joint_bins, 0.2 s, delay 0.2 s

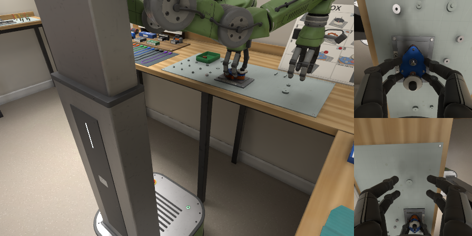R joints 31 -26 84 54 122 145 -88, 411 -398 949, 0 0 -100, -100 2 0, 59, tips 18 -38 146, 18 38 146, -18 38 146, -18 -38 147. L joints -47 5 54 44 46 -129 -88, 414 -161 895, 1 -1 -100, 100 -1 1, 42, tips 18 29 146, 18 -29 146, -18 -28 146, -18 28 146. Torso joints 746. Base. Camera -403 -536 1246, 63 54 -55, 64 -77 -2

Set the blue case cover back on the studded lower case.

128 128 128 128 128 128 128 120 128 128 128 128 128 128 128 128 128 128 128 128 128 127 132 124 126 131 126 55 128 128 128 128 128 128 128 128 128 128 128 128 128 128 128 128
